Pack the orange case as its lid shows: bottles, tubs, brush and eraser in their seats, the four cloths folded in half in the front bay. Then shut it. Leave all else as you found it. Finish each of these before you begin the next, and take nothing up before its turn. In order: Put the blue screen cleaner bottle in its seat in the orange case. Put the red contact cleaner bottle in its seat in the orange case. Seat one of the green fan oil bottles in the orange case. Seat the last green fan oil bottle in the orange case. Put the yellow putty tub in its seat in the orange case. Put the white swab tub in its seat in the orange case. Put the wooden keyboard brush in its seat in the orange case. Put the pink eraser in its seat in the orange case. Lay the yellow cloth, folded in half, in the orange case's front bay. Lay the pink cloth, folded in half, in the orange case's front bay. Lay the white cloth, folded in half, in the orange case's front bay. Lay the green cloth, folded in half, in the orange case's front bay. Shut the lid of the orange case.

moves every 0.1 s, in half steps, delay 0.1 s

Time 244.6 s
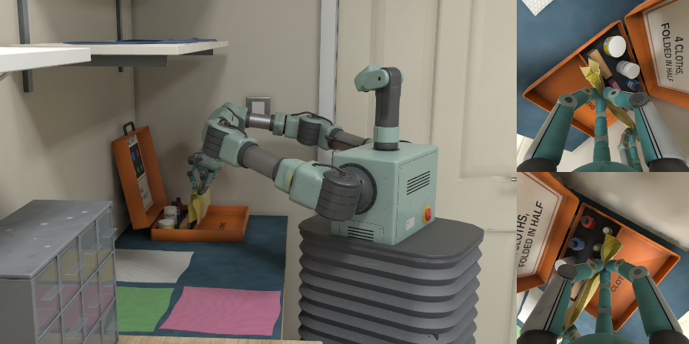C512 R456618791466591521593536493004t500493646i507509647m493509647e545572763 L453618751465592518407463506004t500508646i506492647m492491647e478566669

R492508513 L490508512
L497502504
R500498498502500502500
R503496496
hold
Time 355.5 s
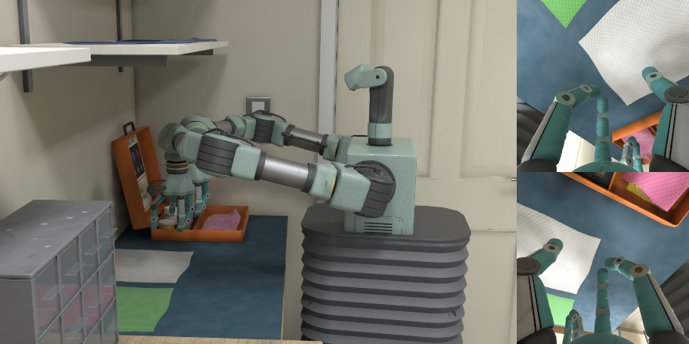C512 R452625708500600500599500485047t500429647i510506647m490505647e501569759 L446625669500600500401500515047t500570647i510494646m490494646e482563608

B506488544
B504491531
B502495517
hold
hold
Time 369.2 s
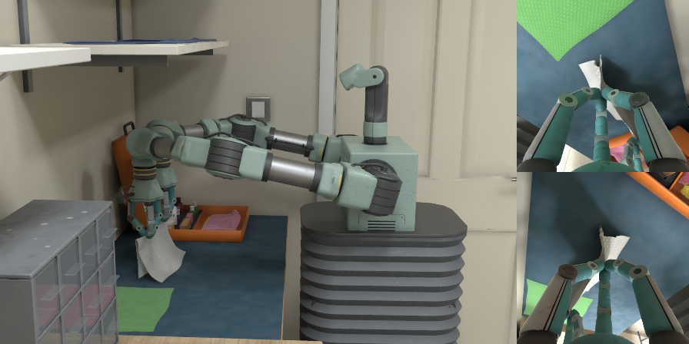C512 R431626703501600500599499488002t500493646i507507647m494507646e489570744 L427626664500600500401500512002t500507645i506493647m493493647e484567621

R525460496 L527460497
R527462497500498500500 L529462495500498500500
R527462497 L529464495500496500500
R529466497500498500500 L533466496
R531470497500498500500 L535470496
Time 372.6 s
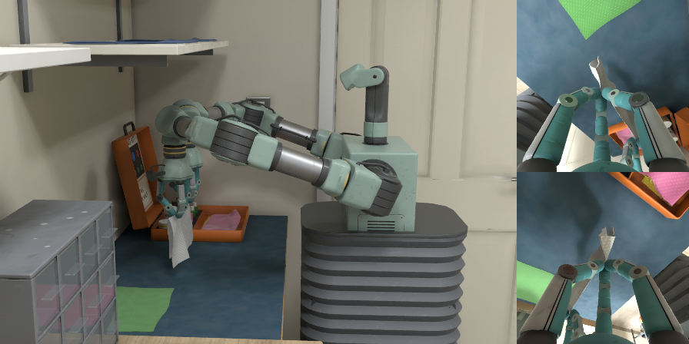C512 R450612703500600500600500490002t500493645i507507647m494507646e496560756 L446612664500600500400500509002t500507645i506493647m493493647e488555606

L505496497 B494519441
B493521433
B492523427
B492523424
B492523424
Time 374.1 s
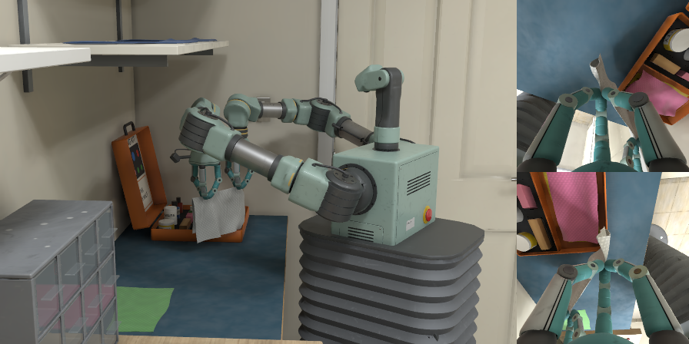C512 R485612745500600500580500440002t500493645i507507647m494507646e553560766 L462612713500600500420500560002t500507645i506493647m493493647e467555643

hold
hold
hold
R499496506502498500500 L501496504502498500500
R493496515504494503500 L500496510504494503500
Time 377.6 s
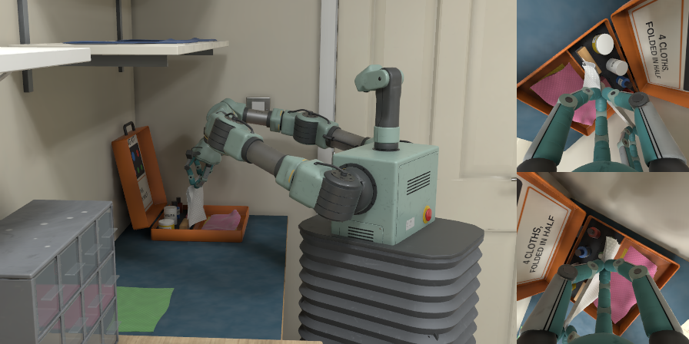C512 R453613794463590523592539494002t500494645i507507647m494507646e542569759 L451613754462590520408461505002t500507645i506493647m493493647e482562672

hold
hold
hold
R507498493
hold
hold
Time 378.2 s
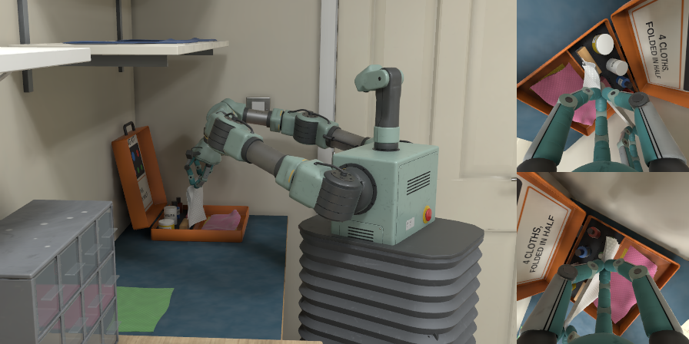C512 R453613794463590523592539494002t500494645i507507647m494507646e542569759 L451613754462591520408461505002t500507645i506493647m493493647e482562672

hold
hold
hold
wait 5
R509500495 L505500497
R513502494 L509502495
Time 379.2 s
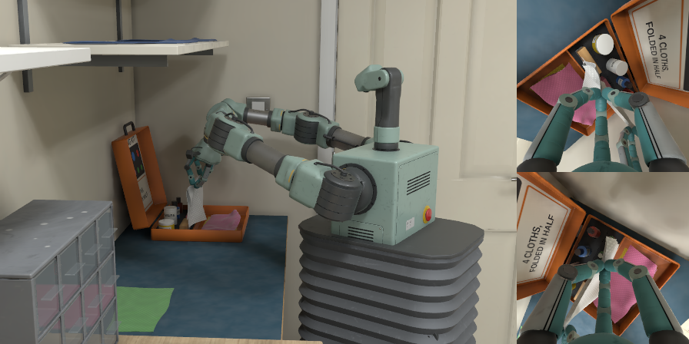C512 R453613793463590523592539494002t500494645i507507647m494507646e543569759 L451613754462591520408461505002t500507645i506493647m493493647e482562672

R519506495 L515508495
R523512496 L521512496
R523518496 L521518496
R521526496 L519524495
R517530495 L513530494
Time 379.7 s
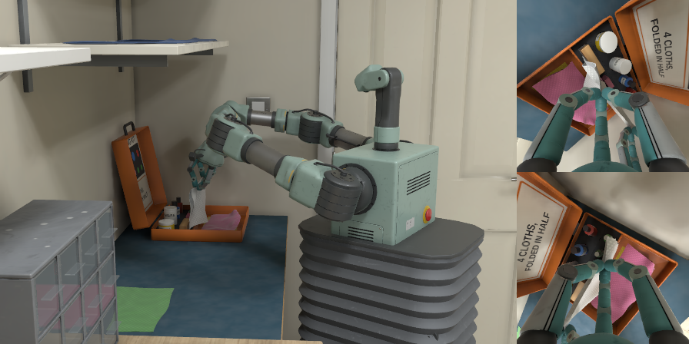C512 R456616793463590523592539494002t500494645i507507647m494507646e548570765 L454616754462590520408461505002t500507645i506493647m493493647e481563671

R515532495 L511534494
R515532497 L513534494
R519530495 L517532495
R523528496 L523528496500502500500
R527526497 L525526496
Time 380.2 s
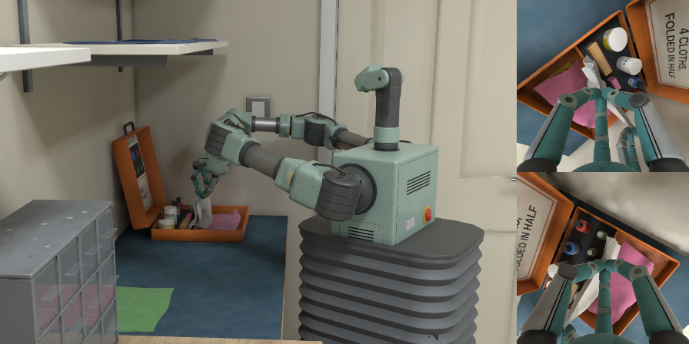C512 R459622793463590523592539494002t500494645i507507647m494507646e551572769 L456622754462590520408461505002t500507645i506493647m493493647e480566671

R529524495 L529524495
R531522495 L531522495500500502500
R534520494500498502500 L534522494
R533520496 L534520494
R533522496500500502500 L532522493500500502500
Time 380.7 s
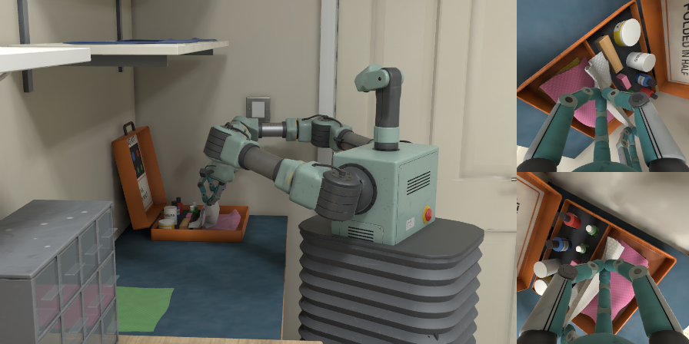C512 R464628793463590523592540494002t500494645i507507647m494507646e557575774 L462628754462590520409460506002t500507645i506493647m493493647e479568671

R533522496 L531522495
R531522495502500502500 L531522495500500502500
R531522495 L531522495
R531522495 L532522493502500502500
R531524495500500502500 L532524493
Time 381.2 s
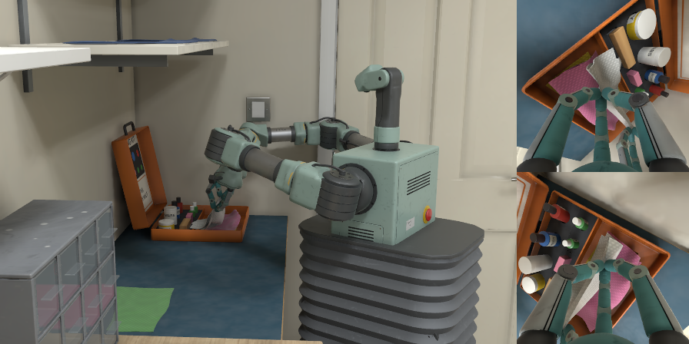C512 R471633792461589523591541494002t500494645i507507647m494507646e565577779 L468633753461590520409459506002t500507645i506493647m493493647e480570672

R532524493 L530524493502500502500
R529524495500500502500 L527524495
R529524495500500502500 L527524495500500502500
R527522497 L525522494
R521518496502500502500 L521518496500500502500
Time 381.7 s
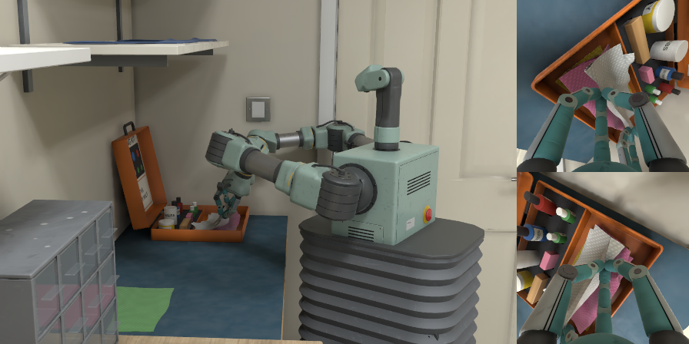C512 R477638792460589523590542494002t500494645i507507647m494507646e571580783 L474638753459589520410458506002t500507645i506493647m493493647e480572673

R515512497 L515512495
L509506495
hold
hold
hold
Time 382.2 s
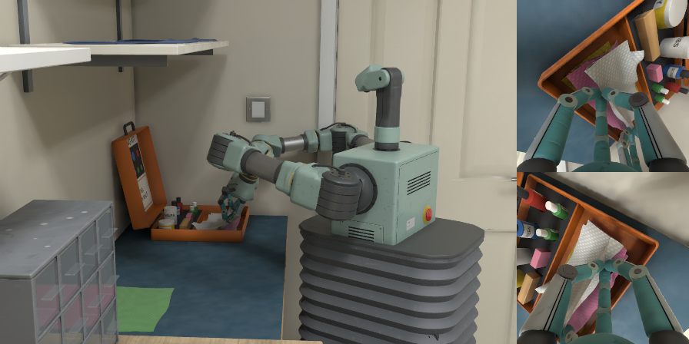C512 R480641792459588524590543495002t500494645i507507647m494507646e574582784 L477641752459589520410457506002t500507645i506493647m493493647e481573674

hold
hold
R500496498
R498496500 L499496496
hold
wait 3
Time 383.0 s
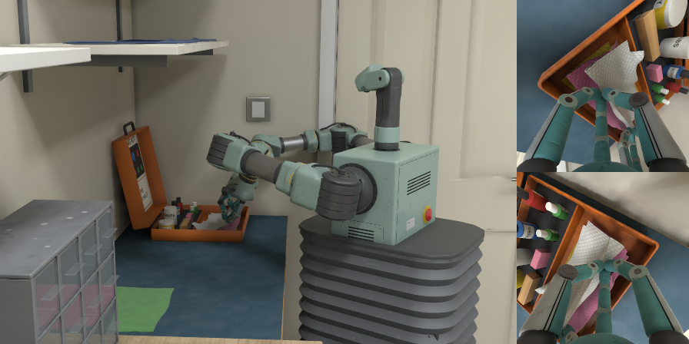C512 R479641792459588524590543495002t500494645i507507647m494507646e574582784 L476641752459589520410457506002t500507645i506493647m493493647e481573674

L505496497
R503498496 L507496497
R505500495 L513496498
R505502495500500502500 L517496497
R507502493 L521496498500500498500
R507502493 L523496496
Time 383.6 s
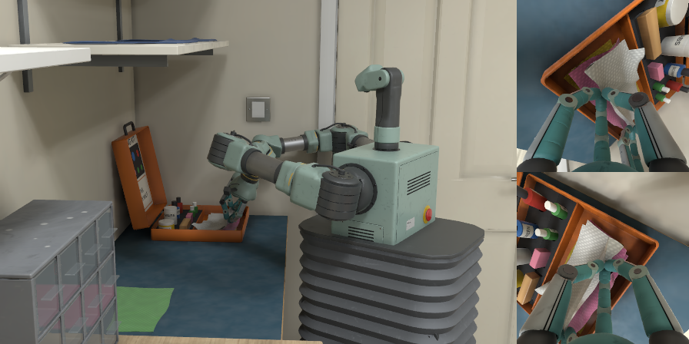C512 R480642792459588524590544494002t500494645i507507647m494507646e574582784 L478641752459589520410457506002t500507645i506493647m493493647e481573675

R505502493 L523496496
R505502493 L521496496500500498500
L517496497
R503500494 L513498498500498498500
L509498497
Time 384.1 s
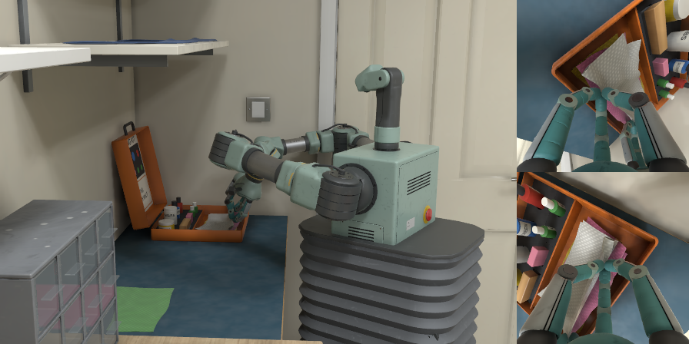C512 R481643791458588523590544494002t500494645i507507647m494507646e575583785 L482641752460589520409458506002t500507645i506493647m493493647e482573676

L505498497500500498500
hold
hold
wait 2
R502496498 L502498500
R502496502500502500500 L502498502
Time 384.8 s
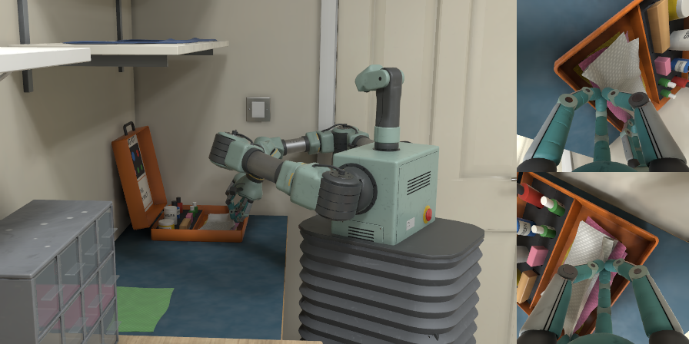C512 R481643791458588523590544494002t500494645i507507647m494507646e575583785 L483641752461590520409459506002t500507645i506493647m493493647e482573676

R503496507 L501498506
R502496511502502500500 L500498510
R504498513 L500498512
R504498513 L502498513
R504498511 L500498510
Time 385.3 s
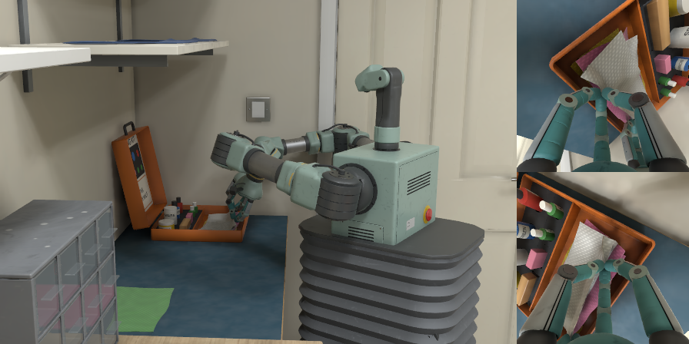C512 R481643793458588524590544494002t500494645i507507647m494507646e576583785 L483641754461590520409459506002t500507645i506493647m493493647e483573677

R503496507502502500500 L501498506
hold
hold
L500496498
hold
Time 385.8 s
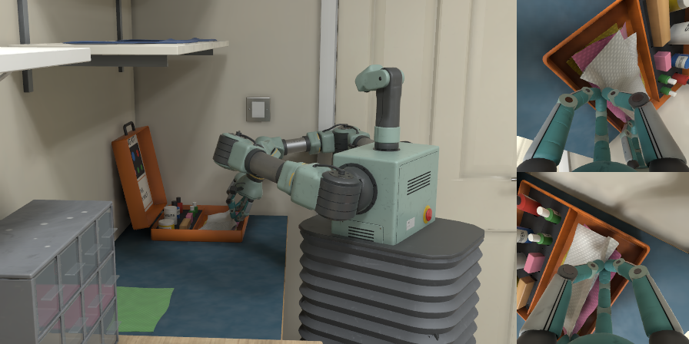C512 R481643795459587525589544493002t500494645i507507647m494507646e576583785 L483641756461590520409459506002t500507645i506493647m493493647e484574679

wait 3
R497494495 L497496495
R492492497500498498500 L491492496
R487486496498498498500 L481488495
R481480495 L474484495
R475476493498500498500 L468482494
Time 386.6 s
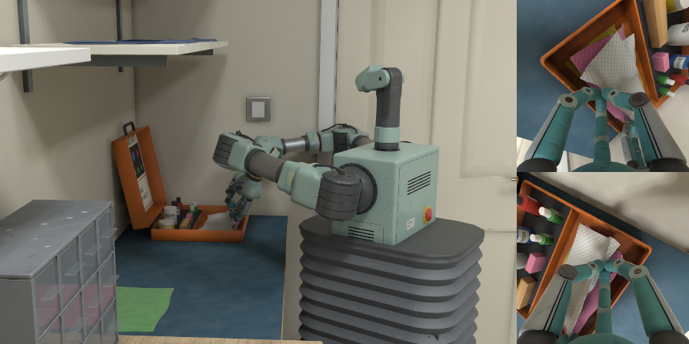C512 R480642795459588525590544494002t500494645i507507647m494507646e575583785 L482641756461590520409459506002t500507645i506493647m493493647e484574678

R472474495498500498500 L464478496
R470472495 L462476495
R472472495498498498500 L462474495
R472472495 L466472496
R474472495500500498500 L466470496
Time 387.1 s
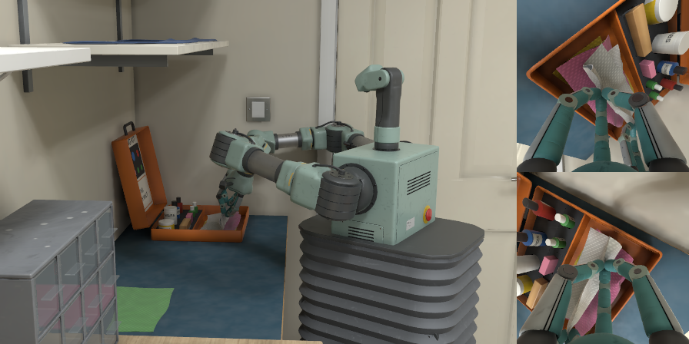C512 R475638794460589523590542494002t500494645i507507647m494507646e569580782 L475637756461590520409459506002t500507645i506493647m493493647e482572676

R474474495500500498500 L468468496
R477474494 L466468496500500498500
R477476494500500498500 L468466494
R479474494500500498500 L468466494
R479476494 L470466495500500498500
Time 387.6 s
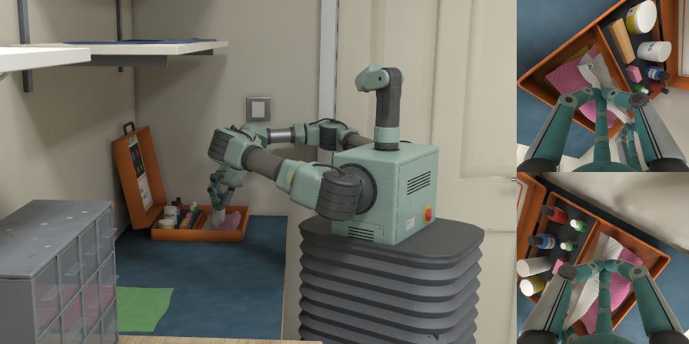C512 R469633794462589523591541494002t500494645i507507647m494507646e562577778 L467630756462590520409460506002t500507645i506493647m493493647e481569674

R479476494500500498500 L472466497
R478476496 L472466497
R480478496502500498500 L472466497
R482480497 L470470497500500498500
R485484495500500498500 L472474497
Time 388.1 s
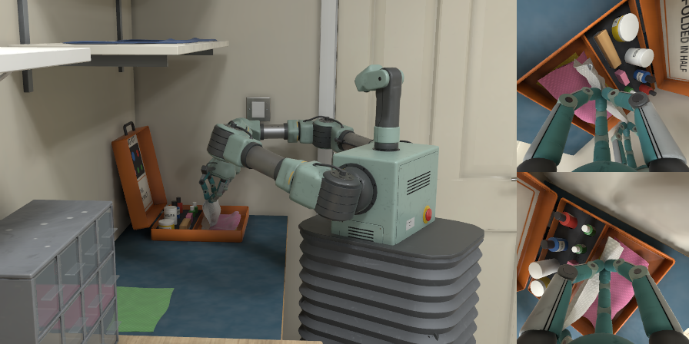C512 R464628794463590523592539494002t500494645i507507647m494507646e557575774 L461624756462591520408461506002t500507645i506493647m493493647e481566673

R489488496 L476484498
R492492497 L482492499
hold
L494498497
hold
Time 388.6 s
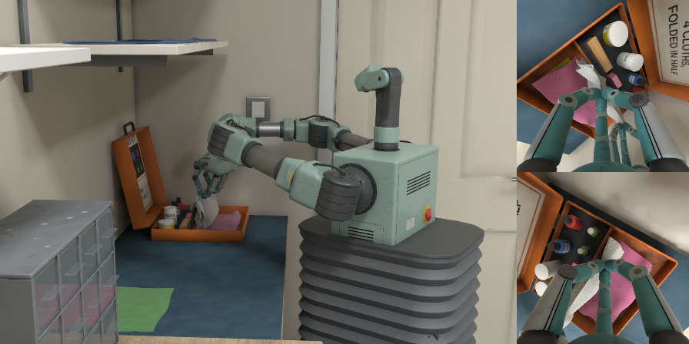C512 R462627794464590523592539494002t500494645i507507647m494507646e554575772 L456622756463591520408462506002t500507645i506493647m493493647e482566673

R501496496
hold
hold
hold
hold
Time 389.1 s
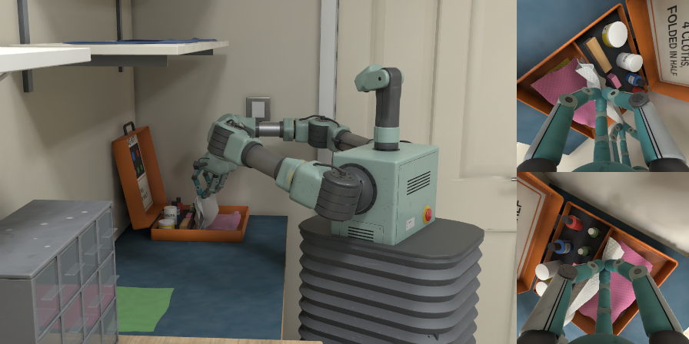C512 R462627794464590523592539494002t500494645i507507647m494507646e554575772 L456622756463591520408461506002t500507645i506493647m493493647e482566673

hold
R503498496 L503500496
R505502497 L503506494
R507508495 L505514495
R511512496 L507520493
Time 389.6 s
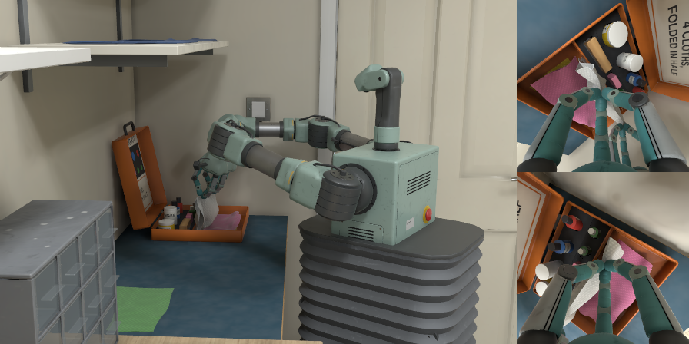C512 R462627794464590523592539494002t500494645i507507647m494507646e554575772 L456623756463591520408461506002t500507645i506493647m493493647e481567673

R513514496 L511524494
R517514495 L516524493500500502500
R519512495500500502500 L519524493
R521512494 L524522492
R523510496 L528522493500500502500
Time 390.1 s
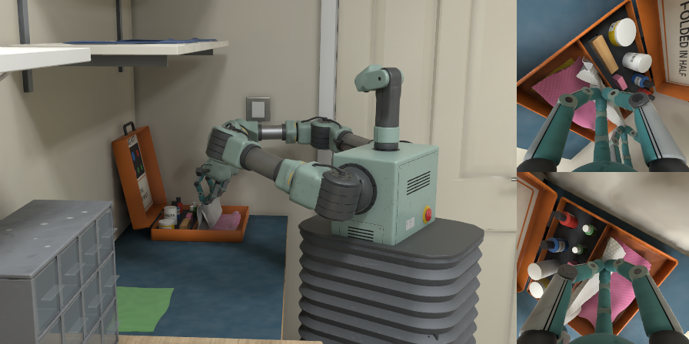C512 R464630793463590523592539494002t500494645i507507647m494507646e557576774 L458627756463591520408461506002t500507645i506493647m493493647e480569673

R523510494502498502500 L530520493
R523512494 L530520493
R525514494502500502500 L530520493
R525514494500500502500 L530520493
R527514495500500502500 L530520493
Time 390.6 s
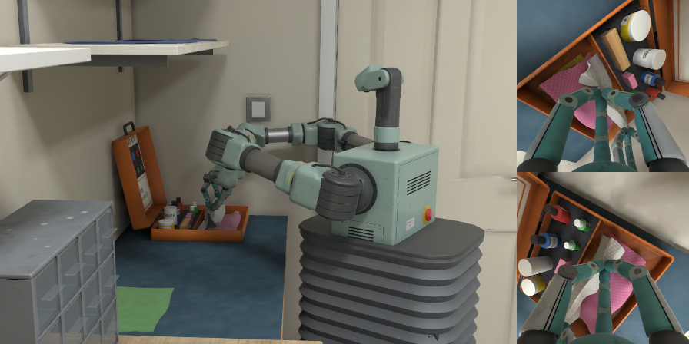C512 R469634793462589523591541495002t500494645i507507647m494507646e563578779 L465633755462590519409460506002t500507645i506493647m493493647e480571673

R525514494500500502500 L529518495
R525516494500500502500 L529518495502500502500
R525516494500500502500 L530520493
R525518494500500502500 L530522493
R525518494502500502500 L528522493500500500500
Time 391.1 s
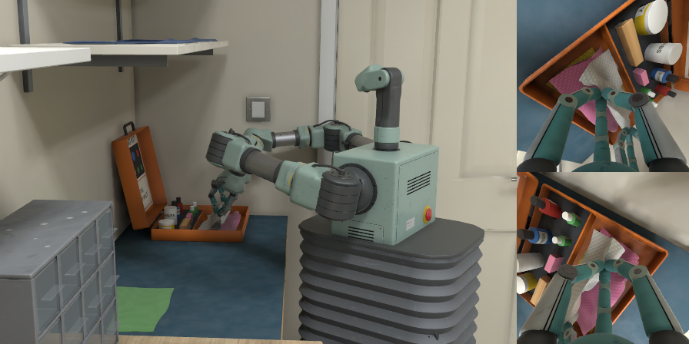C512 R474637792460589523591542495002t500494645i507507647m494507646e568580781 L470637754461590520409459506002t500507645i506493647m493493647e480572674

R525518494502500502500 L527522495
R525518496 L527522495
R523518494500500502500 L527522495
R521518496 L525522494
R519518495 L523520494
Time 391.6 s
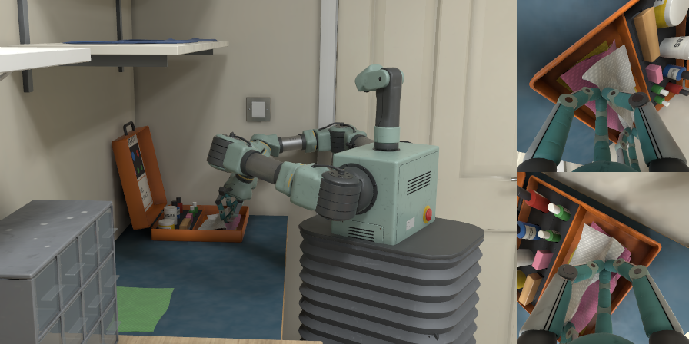C512 R479641792459588524590543495002t500494645i507507647m494507646e573582784 L475642754461590520409459506002t500507645i506493647m493493647e481574675

R515514497 L517516495
R513510496 L513512496
hold
hold
hold
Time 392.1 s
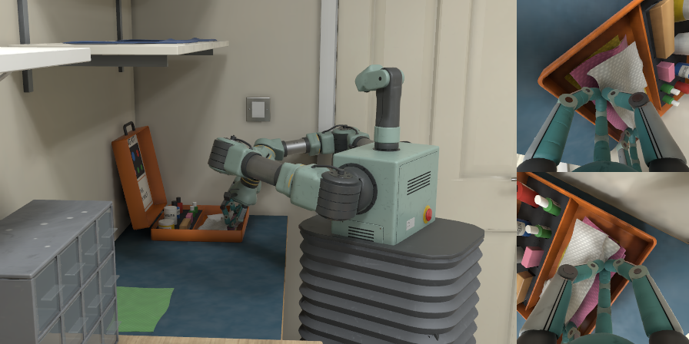C512 R482645792459588523590544495002t500494645i507507647m494507646e576584785 L479646753461590520409459506002t500507645i506493647m493493647e481577676

hold
R503496496 L503496496
R505494497 L505494495
R509492497 L509490495
R511492496 L511488494500500498500
R513492496 L513486494
R513490496500500498500 L513488494
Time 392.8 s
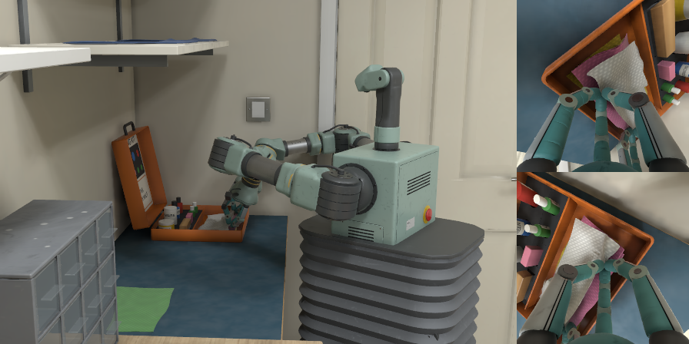C512 R483644792459588523590544495002t500494645i507507647m494507646e577584786 L480645753461590520409459506002t500507645i506493647m493493647e481576676

R511490496 L511490496500500498500
R509492495 L509492495
L505494495500500498500
hold
L501496496
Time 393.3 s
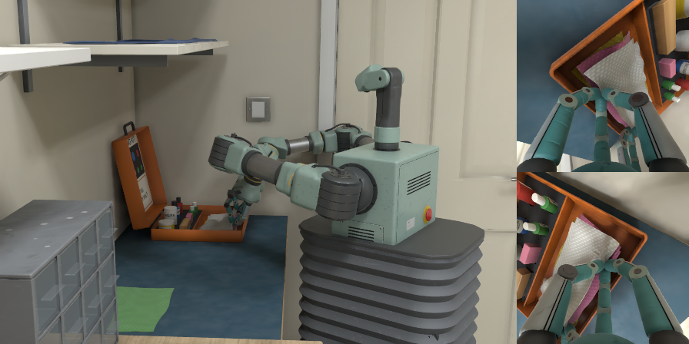C512 R485643791460588523590543495002t500494645i507507647m494507646e578583786 L482644753463591520408461506002t500507645i506493647m493493647e481575676

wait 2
Rt500492498i503499500m496498500
Rt500490500
Rt500478507
Rt500478506
Rt500478504
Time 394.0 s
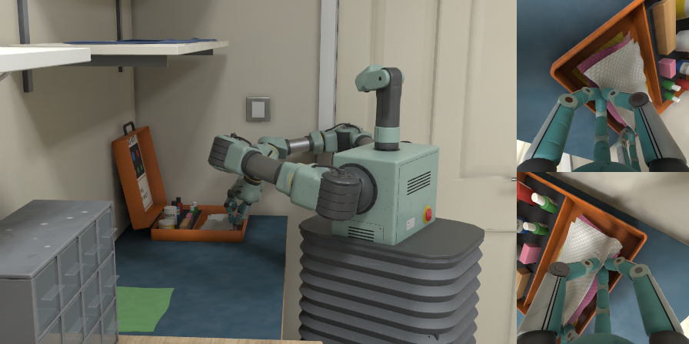C512 R485643791460588523590543495011t500483646i510506647m490505646e578583786 L482643753463591520408461506002t500507645i506493647m493493647e481575676

Rt500479502
Rt500478500
Rt500479499
Rt500482497
Rt500483496
